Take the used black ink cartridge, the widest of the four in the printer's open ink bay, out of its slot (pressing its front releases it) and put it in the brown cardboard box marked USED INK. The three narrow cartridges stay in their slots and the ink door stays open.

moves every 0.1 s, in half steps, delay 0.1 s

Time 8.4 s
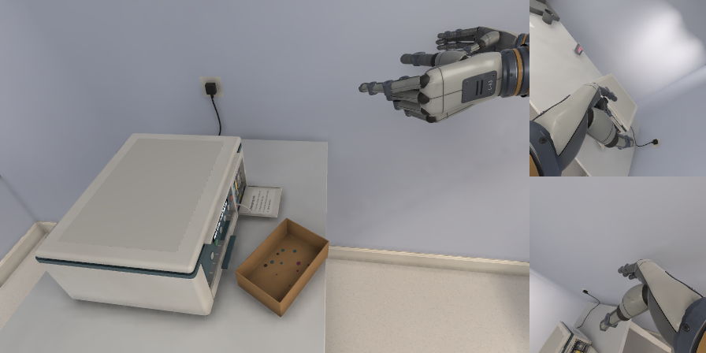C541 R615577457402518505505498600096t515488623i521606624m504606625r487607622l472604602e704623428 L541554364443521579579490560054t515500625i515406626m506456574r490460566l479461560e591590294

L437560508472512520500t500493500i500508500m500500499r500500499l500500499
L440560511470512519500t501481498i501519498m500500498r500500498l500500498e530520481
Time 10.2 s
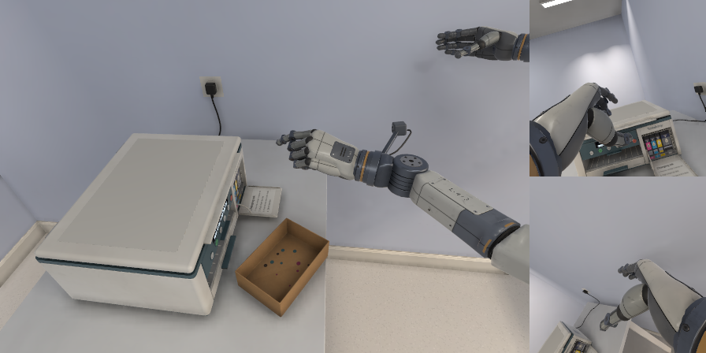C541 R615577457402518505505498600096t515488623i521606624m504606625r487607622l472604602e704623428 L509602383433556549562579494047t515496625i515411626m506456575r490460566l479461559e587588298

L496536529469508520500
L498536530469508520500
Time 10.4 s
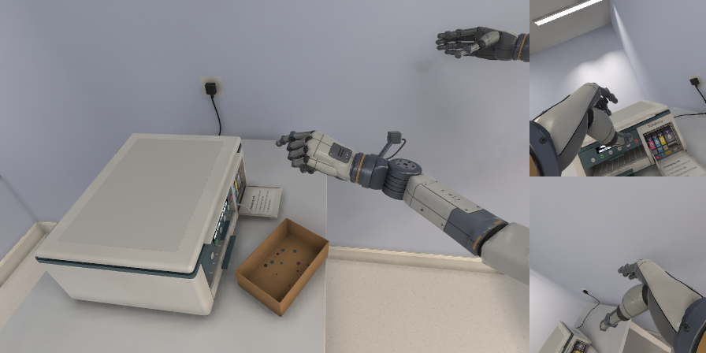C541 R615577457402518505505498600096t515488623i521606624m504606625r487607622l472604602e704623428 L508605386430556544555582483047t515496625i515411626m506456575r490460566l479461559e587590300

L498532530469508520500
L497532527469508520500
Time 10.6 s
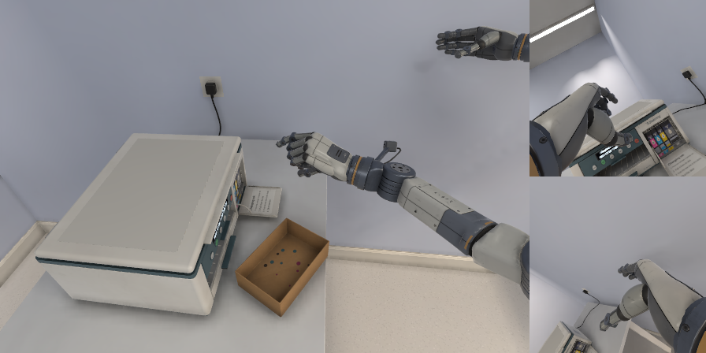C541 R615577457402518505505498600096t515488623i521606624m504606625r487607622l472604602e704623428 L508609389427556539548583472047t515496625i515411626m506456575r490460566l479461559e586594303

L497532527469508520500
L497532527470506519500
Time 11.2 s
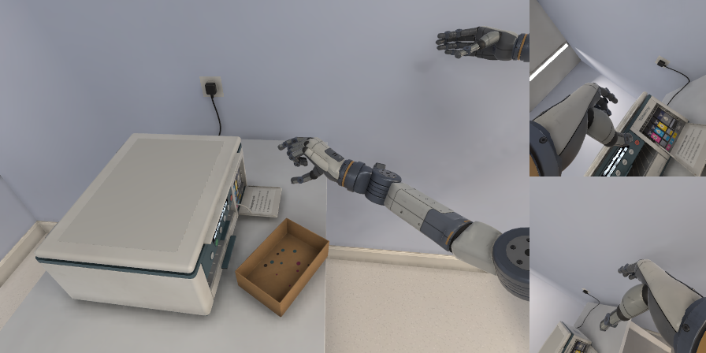C541 R615577457402518505505498600096t515488623i521606624m504606625r487607622l472604602e704623428 L506619397417550525526575439047t515496625i515411626m506456575r490460566l479461559e585600311

L496530526467506519500
L494528524469506518500
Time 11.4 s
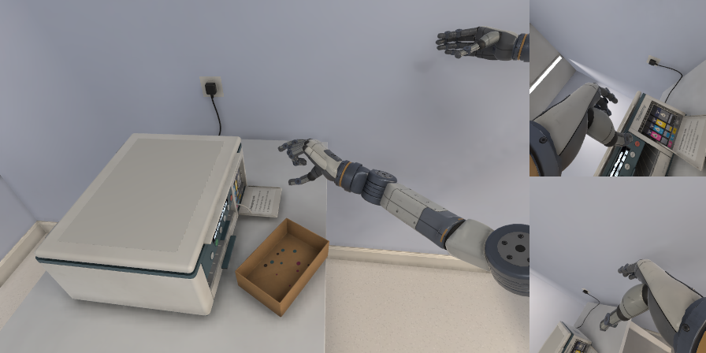C541 R615577457402518505505498600096t515488623i521606624m504606625r487607622l472604602e704623428 L505622400414547521520568430047t515496625i515411626m506456575r490460566l479461559e585602315

L493530523469506518500
L493530523467506519500
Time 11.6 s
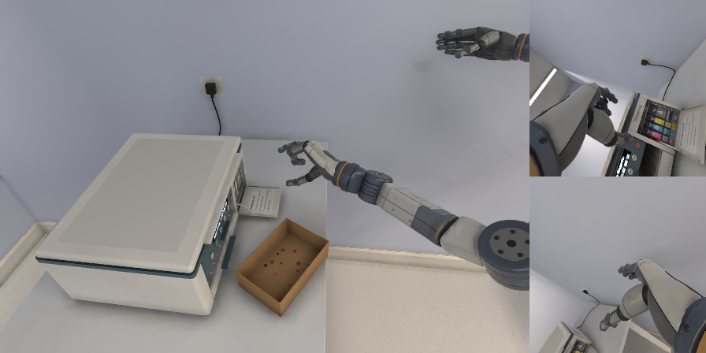C541 R615577457402518505505498600096t515488623i521606624m504606625r487607622l472604602e704623428 L505625402412543517514560422047t515496625i515411626m506456575r490460566l479461559e585603318

L491528522467504519500
L490528520466502518500
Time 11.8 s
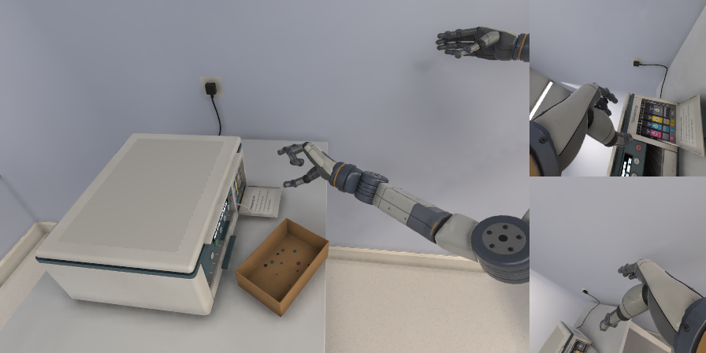C541 R615577457402518505505498600096t515488623i521606624m504606625r487607622l472604602e704623428 L503628404409539513509551414047t515496625i515411626m506456575r490460566l479461559e584604321

L487528521466502518500
L486528519467502519500
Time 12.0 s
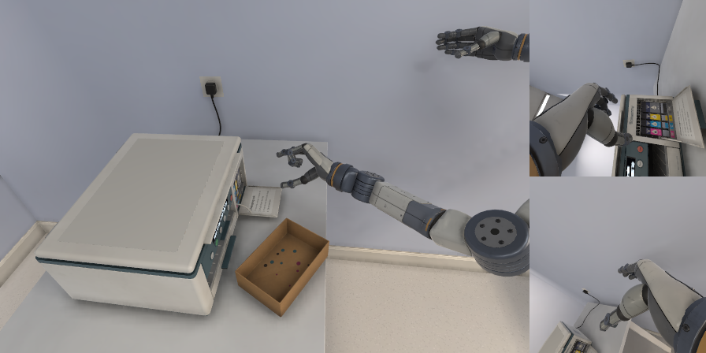C541 R615577457402518505505498600096t515488623i521606624m504606625r487607622l472604602e704623428 L502631406406534509506539408047t515496625i515411626m506456575r490460566l479461559e584604325

L486530519469502518500
L484530518469500518500
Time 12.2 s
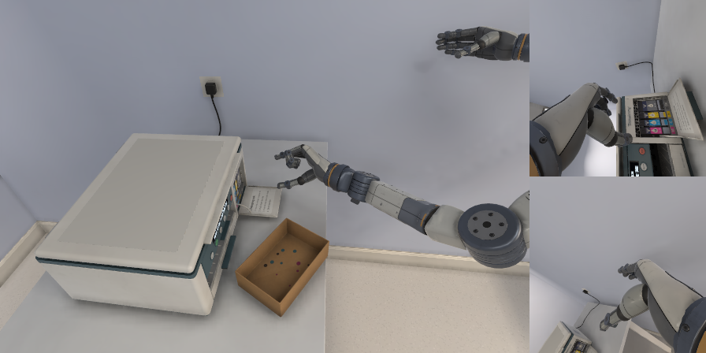C541 R615577457402518505505498600096t515488623i521606624m504606625r487607622l472604602e704623428 L500634408404528506503528404047t515496625i515411626m506456575r490460566l479461559e584605329

L481526515469500518500
L481526515470500516500
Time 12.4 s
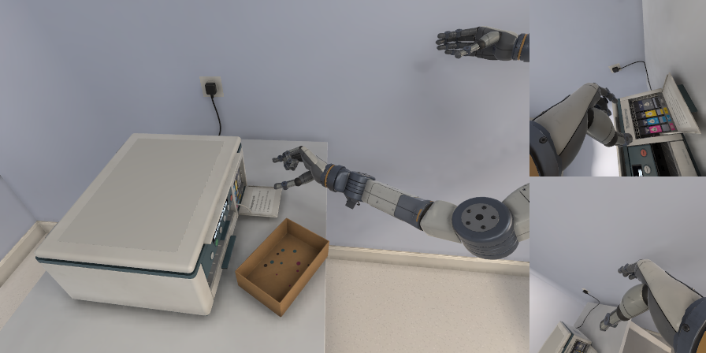C541 R615577457402518505505498600096t515488623i521606624m504606625r487607622l472604602e704623428 L498637410403522502502517401047t515496625i515411626m506456575r490460566l479461559e584606334

L481524513473500516500
L484520510478498516500
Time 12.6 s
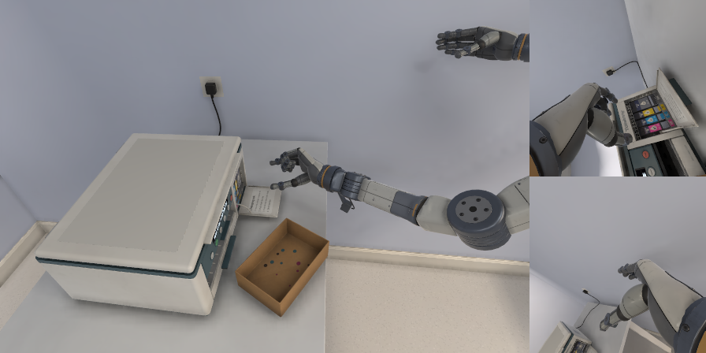C541 R615577457402518505505498600096t515488623i521606624m504606625r487607622l472604602e704623428 L496639411401517500501506400047t515496625i515411626m506456575r490460566l479461559e584606339

L489512506486498509500
L496506502495500503500
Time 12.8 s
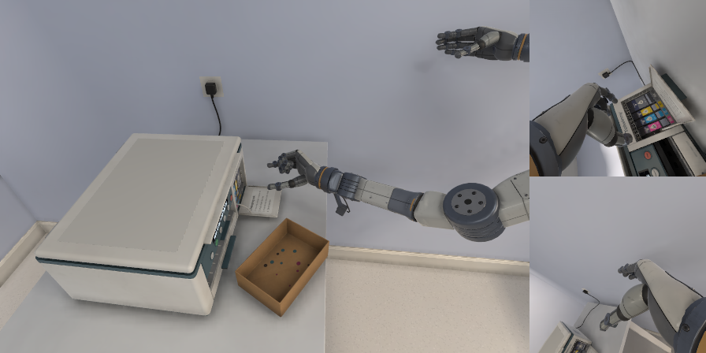C541 R615577457402518505505498600096t515488623i521606624m504606625r487607622l472604602e704623428 L495640411401512498502501400047t515496625i515411626m506456575r490460566l479461559e585607342

L500502500
hold
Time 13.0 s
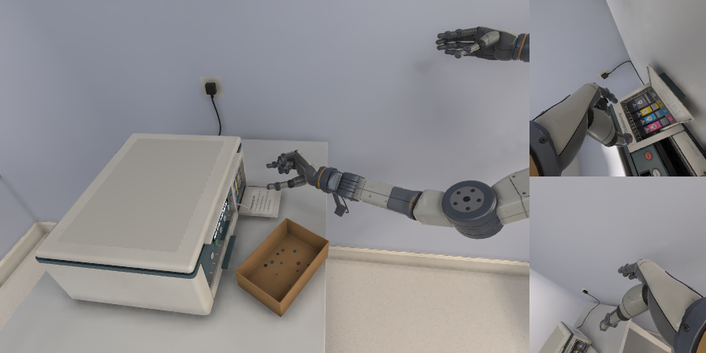C541 R615577457402518505505498600096t515488623i521606624m504606625r487607622l472604602e704623428 L494640411401512499501500400047t515496625i515411626m506456575r490460566l479461559e585607342

L500500500
hold
R500504500
R500508500e500508500 Le494500495
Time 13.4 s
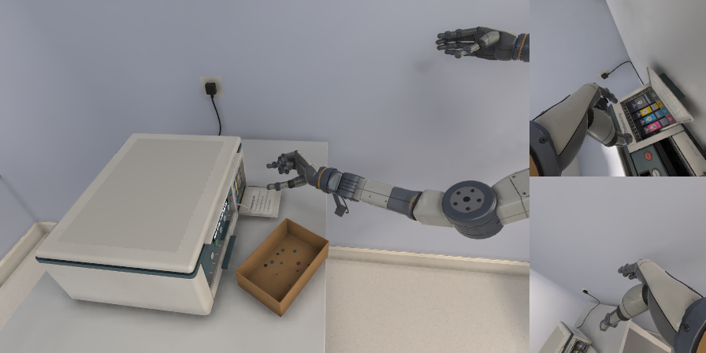C541 R615577457402518505505498600096t515488623i521606624m504606625r487607622l472604602e704623428 L494640412401512499501500400047t515496625i515411626m506456575r490460566l479461559e584607342

R500510500e499512502
R500512500e499514502 Le495510490
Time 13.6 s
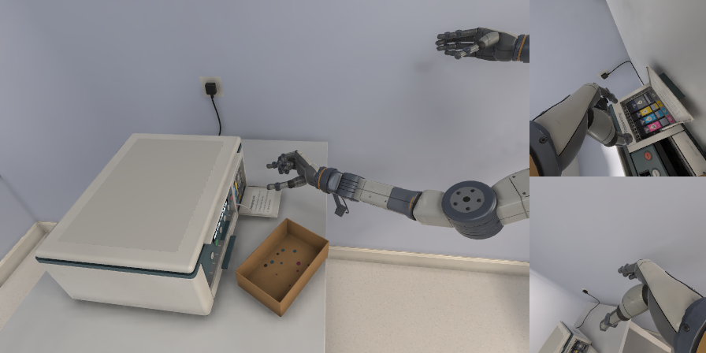C541 R615578457402518505505498600096t515488623i521606624m504606625r487607622l472604602e704624428 L495641411401512499501500400047t515496625i515411626m506456575r490460566l479461559e584607341

R500516500e500516500 Le495512490
R500520500e500520500 L500498500e494514489
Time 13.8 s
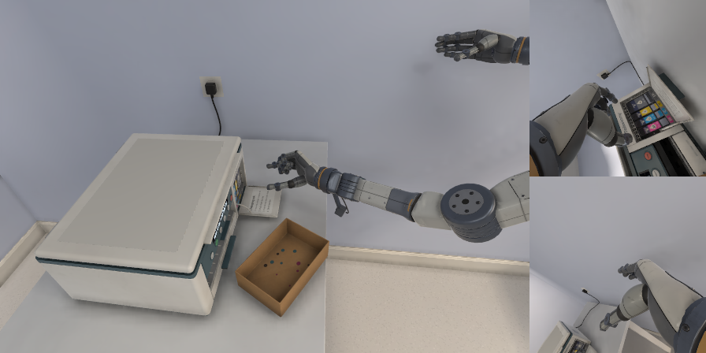C541 R615579457402518505505497600096t515488623i521606624m504606625r487607622l472604602e704626428 L494641411401512498502500400047t515496625i515411626m506456575r490460566l479461559e583608340

R500524500e500524500 Le492514488
R500526500e500526500 Le492514488
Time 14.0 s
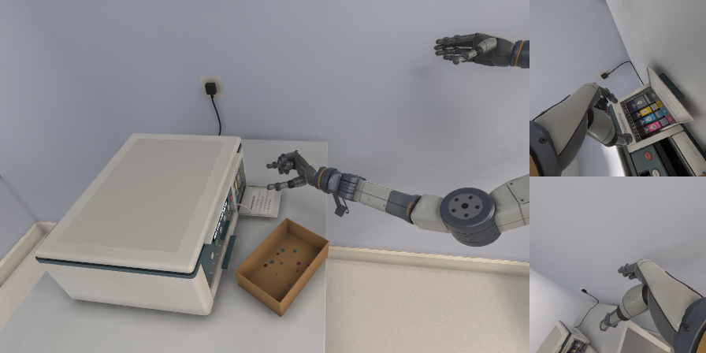C541 R615582457402518505505498600096t515488623i521606624m504606625r487607622l472604602e704628428 L494640411401512499502500400047t515496625i515411626m506456575r490460566l479461559e583610339

R500528500e499530502 Le491516486
R500532500e499532502 Le489516485
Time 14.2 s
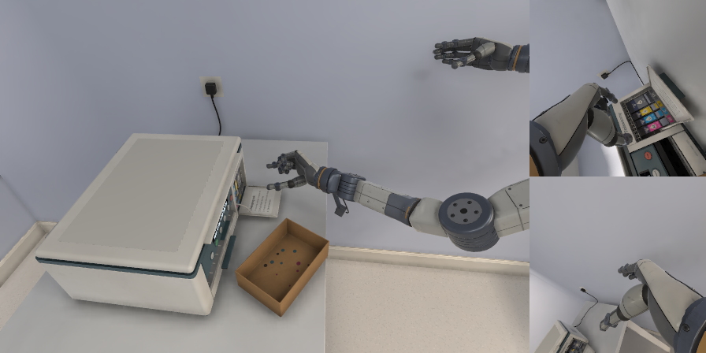C541 R615585457402518505505498600096t515488623i521606624m504606625r487607622l472604602e704632428 L494640411401512498502500400047t515496625i515411626m506456575r490460566l479461559e582612337

R500534500e499534502 L499498502e488516487
R500536500e500536500 Le488516487
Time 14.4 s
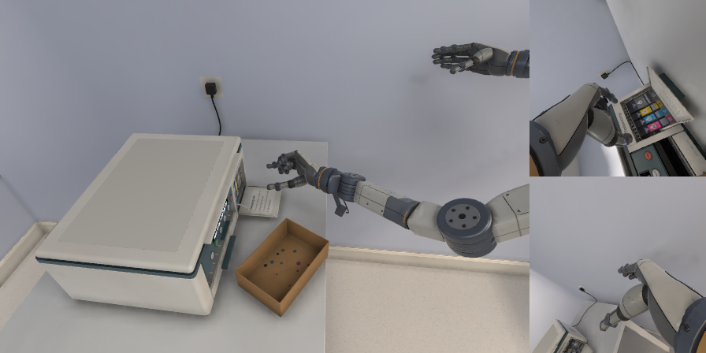C541 R615589457402518505505498600096t515488623i521606624m504606625r487607622l472604602e704635428 L494640411401512498502500400047t515496625i515411626m506456575r490460566l479461559e580613336

R500538500e500538500 Le488516487
R500540500e500540500 Le488516487
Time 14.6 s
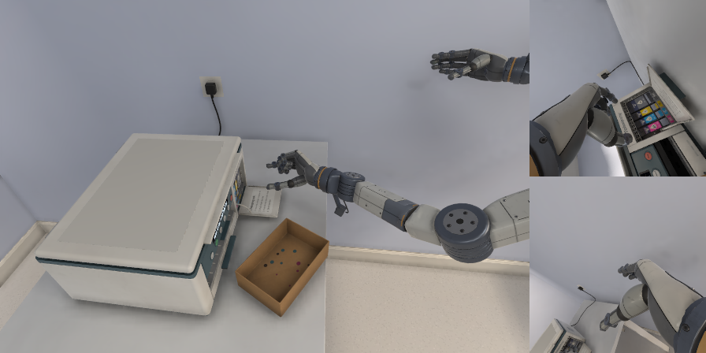C541 R615593457402518505505497600096t515488623i521606624m504606625r487607622l472604602e704639428 L494640411401512498502500400047t515496625i515411626m506456575r490460566l479461559e579615335

R500542500e500542500 Le489518488
R500542500e500542500 Le491518489
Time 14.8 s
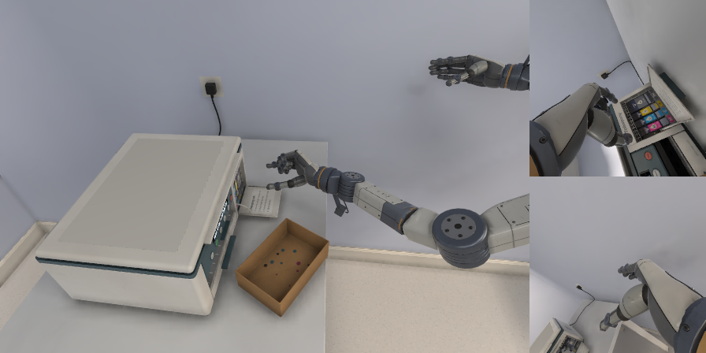C541 R615597457402518505505497600096t515488623i521606624m504606625r487607622l472604602e704644428 L494640411401512498502500400047t515496625i515411626m506456575r490460566l479461559e578617333

R500544500e501542498 Le489518491
R500544500e503544497 Le491516492
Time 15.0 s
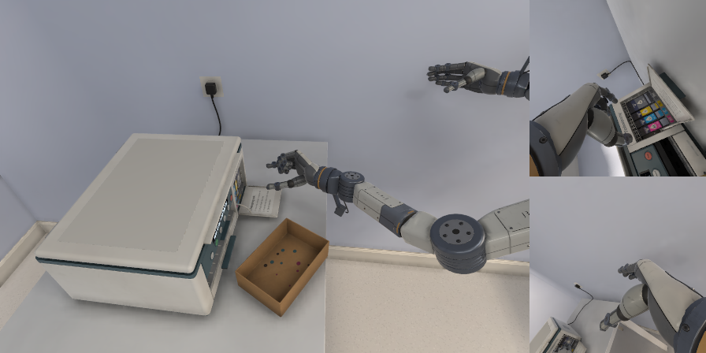C541 R615602457402518505505497600096t515488623i521606624m504606625r487607622l472604602e704649428 L494640411401512498502500400047t515496625i515411626m506456575r490460566l479461559e577619332

R500546500e503544497 Le491516492
R500548500e503544497 Le492518493
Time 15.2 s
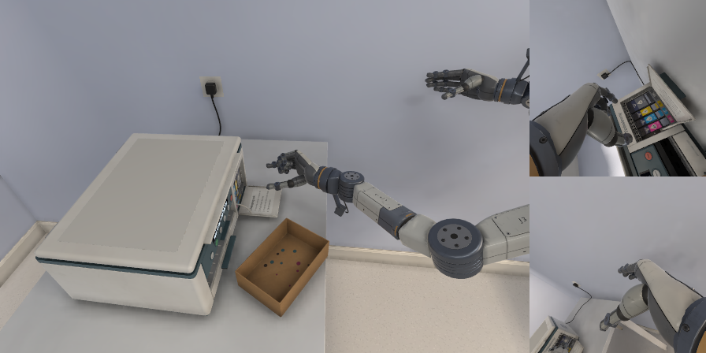C541 R615607457402518505505497600096t515488623i521606624m504606625r487607622l472604602e705653428 L494640411401512498502501400047t515496625i515411626m506456575r490460566l479461559e576621331

R500548500e503544497 L500500503e492520493
R500544500e501542498 Le494520495
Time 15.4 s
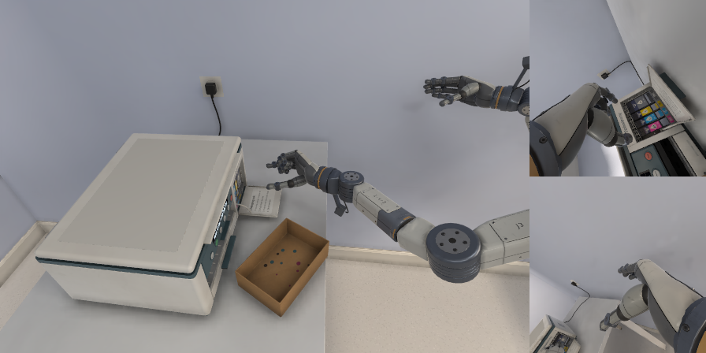C541 R615612457402518505505498600096t515488623i521606624m504606625r487607622l472604602e705658427 L494640411401512498502501400047t515496625i515411626m506456575r490460566l479461559e575623331

R500540500e500540500 Le494520495
R500538500e499540502 L500500500499500502500e494520495
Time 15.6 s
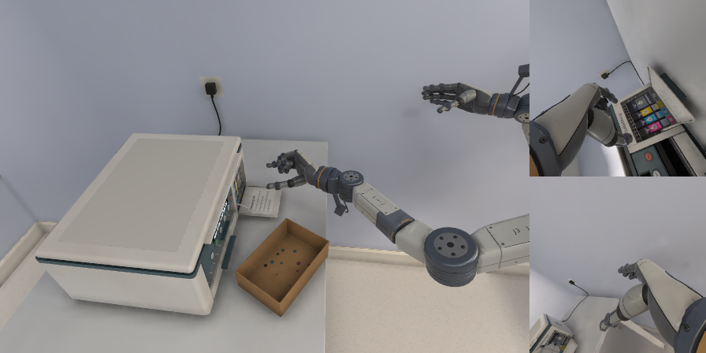C541 R615617457402518505505497600096t515488623i521606624m504606625r487607622l472604602e705663427 L494640412401512498502501400047t515496625i515411626m506456575r490460566l479461559e574625330

R500540500e499542502 Le495520496
R500542500e500542500 Le495522496
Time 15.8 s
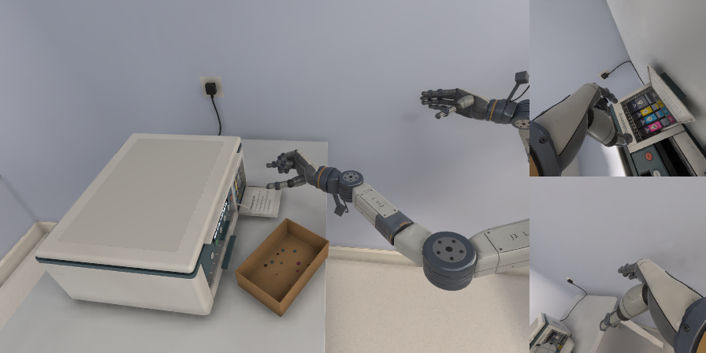C541 R615621457402518505505497600096t515488623i521606624m504606625r487607622l472604602e705667427 L494640412401512498502500400047t515496625i515411626m506456575r490460566l479461559e574627330

R500540500e500540500 Le495522496
R500538500e500540500 Le497520497
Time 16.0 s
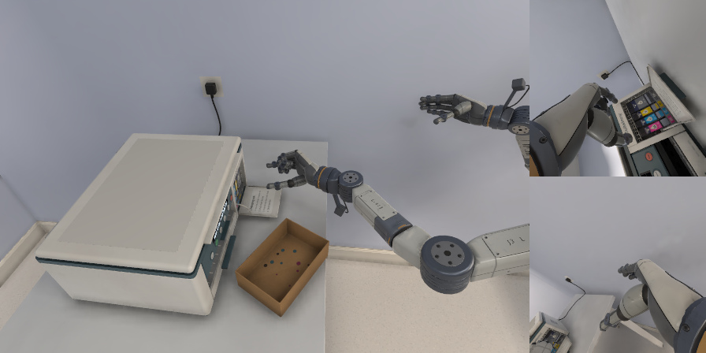C541 R615626457402518505505498600096t515488623i521606624m504606625r487607622l472604602e705671427 L494640411401512498502500400047t515496625i515411626m506456575r490460566l479461559e573630329

R500538500e499540502 Le496522499
R500538500e497540503 Le496524499
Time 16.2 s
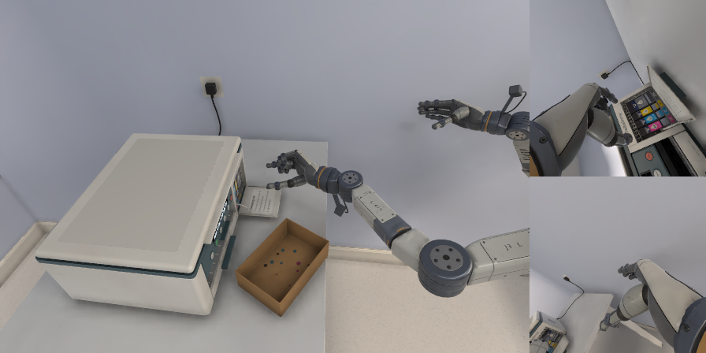C541 R615630457402518505505497600096t515488623i521606624m504606625r487607622l472604602e705676427 L494640411401512498502500400047t515496625i515411626m506456575r490460566l479461559e573632329

R500536500e496538505 Le497524500
R500532500e493538505 Le497524500
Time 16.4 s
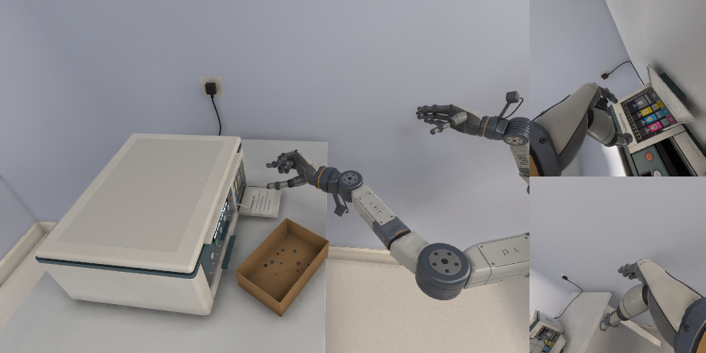C541 R615634457402518505505497600096t515488623i521606624m504606625r487607622l472604602e705680428 L494640411401512498502500400047t515496625i515411626m506456575r490460566l479461559e573635329

R500528500e495532503 L499500502e499520502
R500526500e499528502 Le499516502
